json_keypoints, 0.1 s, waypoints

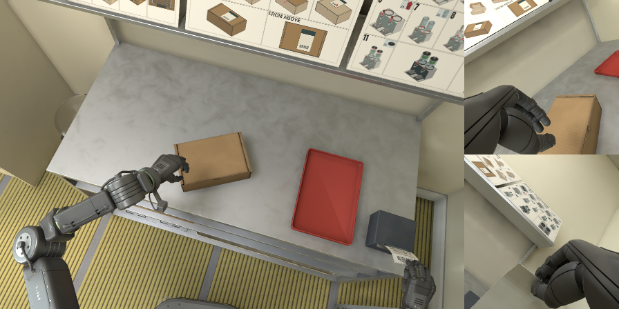R 399 -567 894, 83 -16 -53, 52 -10 85, 0, tips 13 35 103, 18 43 105, 3 45 104, -11 43 101, -23 42 92. L 555 76 938, 15 -28 -95, -90 36 -24, 10, tips 13 -28 105, 18 -51 105, 3 -51 105, -11 -51 102, -23 -53 92. Base. Camera 256 -84 1829, 39 3 -92, 13 -99 2
{"right": {"points": [299.0, -547.6, 957.9, 393.5, -565.9, 885.6, 404.0, -567.8, 902.5], "thumb": [12.7, 35.4, 102.8], "index": [17.6, 43.5, 104.7], "middle": [3.4, 44.9, 104.4], "ring": [-10.9, 42.8, 101.3], "little": [-22.9, 41.8, 92.0]}, "left": {"points": [537.2, 110.0, 1051.4, 541.0, 81.8, 933.8, 568.5, 71.0, 941.3], "thumb": [12.6, -27.7, 104.6], "index": [17.5, -50.9, 105.3], "middle": [3.5, -50.6, 105.3], "ring": [-10.6, -51.4, 102.3], "little": [-22.9, -53.2, 92.1]}, "base": [0.0, 0.0, 0.000]}

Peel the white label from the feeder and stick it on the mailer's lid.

{"right": {"points": [299.9, -546.2, 973.4, 393.9, -565.1, 900.5, 404.7, -567.3, 917.8], "thumb": [13.9, 44.2, 99.2], "index": [16.8, 35.2, 101.1], "middle": [3.7, 42.4, 103.2], "ring": [-10.5, 42.0, 101.1]}, "left": {"points": [535.6, 110.1, 1050.9, 541.2, 81.6, 933.5, 568.8, 71.0, 941.3], "thumb": [12.5, -27.6, 104.9], "index": [17.6, -50.9, 105.5], "middle": [3.5, -50.8, 105.4], "ring": [-10.8, -51.2, 102.2]}, "base": [0.1, 0.0, 0.000]}
